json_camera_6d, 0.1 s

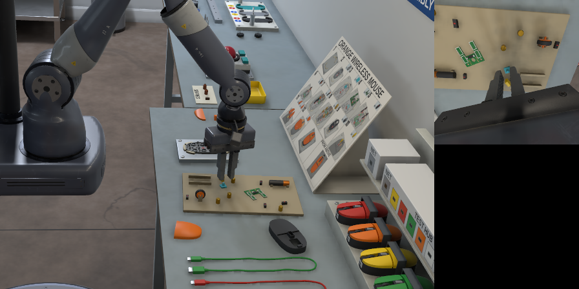R 21 69 1696, -9 88 46, -91 12 -39, 15. Base. Camera 1697, 8 -88 -46
{"arm": {"position": [0.021, 0.069, 1.696], "rotation": [0.397, 0.455, -0.797, -0.914, 0.115, -0.390], "gripper": 0.015}, "base": [0.000, 0.000, 0.000]}

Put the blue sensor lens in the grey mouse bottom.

{"arm": {"position": [0.020, 0.081, 1.702], "rotation": [0.397, 0.455, -0.797, -0.914, 0.116, -0.389], "gripper": 0.015}, "base": [0.000, 0.000, 0.000]}
